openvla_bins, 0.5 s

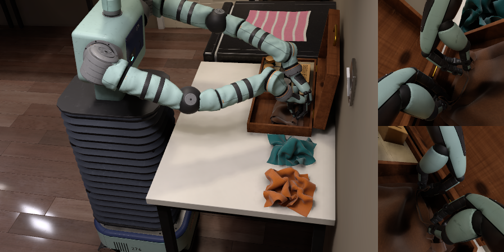R 386 -37 1674, 10 78 62, 99 -13 2, 0, tips 19 36 104, 23 47 106, 3 43 104. L 415 -82 1721, 10 77 63, -63 -44 64, 0, tips 9 -41 101, 18 -46 105, 2 -49 106. Base. Camera 1087, -10 -77 -62

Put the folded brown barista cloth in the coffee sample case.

128 128 128 128 128 128 36 126 110 133 128 140 132 128 135 130 128 128 128 128 128 128 37 128 145 134 129 117 131 128 121 130 128 128 128
